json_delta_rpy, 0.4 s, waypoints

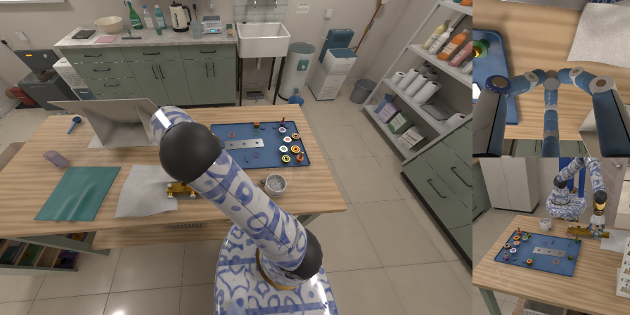R 477 333 978, 11 2 -99, 42 91 6, 16, tips 0 -16 146, 15 8 146, -13 7 146. Base. Head -4 54. Camera 13 146 1587, 59 -4 -81, -7 -100 0

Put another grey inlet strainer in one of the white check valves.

{"arm": {"position": {"x": -92.0, "y": 54.8, "z": 0.4}, "rotation": {"roll": -0.5, "pitch": 0.6, "yaw": -4.3}, "grip": 0.01, "thumb": {"thumb_x": 0.0, "thumb_y": 14.2, "thumb_z": -7.4}, "index": {"index_x": -18.4, "index_y": -10.6, "index_z": -11.3}, "middle": {"middle_x": 17.3, "middle_y": -9.8, "middle_z": -11.2}}, "base": {"forward": -0.1, "left": 0.2, "turn_left": 0.0}}
